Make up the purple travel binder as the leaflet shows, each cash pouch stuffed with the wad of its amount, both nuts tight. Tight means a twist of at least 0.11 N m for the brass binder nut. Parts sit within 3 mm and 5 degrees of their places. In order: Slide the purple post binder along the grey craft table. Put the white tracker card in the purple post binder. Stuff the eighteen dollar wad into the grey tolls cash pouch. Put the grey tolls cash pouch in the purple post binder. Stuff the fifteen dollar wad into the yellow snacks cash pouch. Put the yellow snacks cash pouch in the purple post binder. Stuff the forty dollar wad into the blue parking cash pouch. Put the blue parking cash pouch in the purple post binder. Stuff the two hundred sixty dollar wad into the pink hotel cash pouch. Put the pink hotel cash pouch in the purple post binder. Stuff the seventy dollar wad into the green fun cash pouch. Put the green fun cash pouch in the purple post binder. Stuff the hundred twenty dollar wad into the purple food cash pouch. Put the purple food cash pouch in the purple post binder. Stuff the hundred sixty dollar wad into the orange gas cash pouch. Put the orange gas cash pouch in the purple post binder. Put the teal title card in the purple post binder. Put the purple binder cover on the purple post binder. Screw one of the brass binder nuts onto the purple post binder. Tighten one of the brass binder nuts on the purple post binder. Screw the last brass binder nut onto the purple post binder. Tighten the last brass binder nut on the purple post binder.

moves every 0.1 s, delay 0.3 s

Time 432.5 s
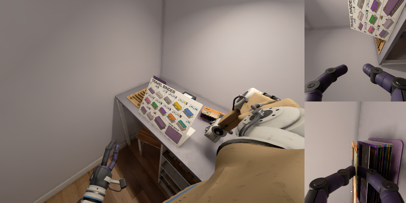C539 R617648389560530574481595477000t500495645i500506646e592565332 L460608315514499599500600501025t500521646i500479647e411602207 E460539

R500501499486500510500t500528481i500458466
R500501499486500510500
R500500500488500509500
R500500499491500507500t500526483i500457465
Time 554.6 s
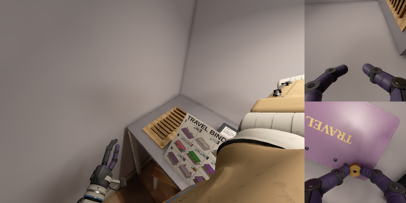C539 R652649329501600500410501544014t500484646i500515646e608544322 L460608316514500599500600500024t500520646i500480646e411602208 E460539

R499498499500559500500
R499499499500553500500
R499498499501542500500
R499498499501527500500
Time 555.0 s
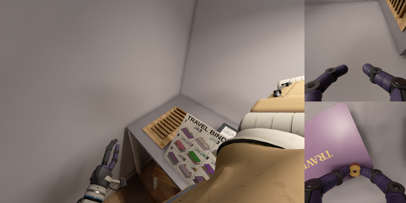C539 R652650329500600499474501597014t500484646i500515646e608544321 L460608316514500599500600500024t500520646i500480646e411602208 E460539

hold
R499498499500503500500
hold
hold
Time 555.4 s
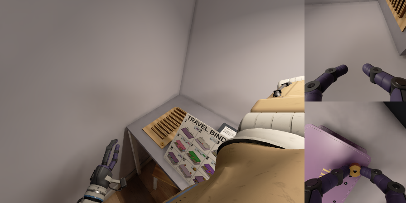C539 R652650329500600500516500599014t500484646i500515646e608545321 L461608316514500599500600500024t500520646i500480646e411602208 E460539

Rt500507498i500491497
R499498499501497500500t500501500i500499500
R499498499501486500500t500498500i500502500
R499498498500472500500t500497500i500504500
R499498498500457500500
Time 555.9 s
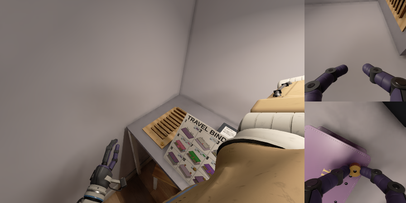C539 R652650329500600500516500599014t500484646i500515646e608544321 L461608316514500599500600500024t500520646i500480646e411602208 E460539

R500498498500445500500
R500499498500440500500
R499499498500442499500
R499498498500450499500t500499500i500501500
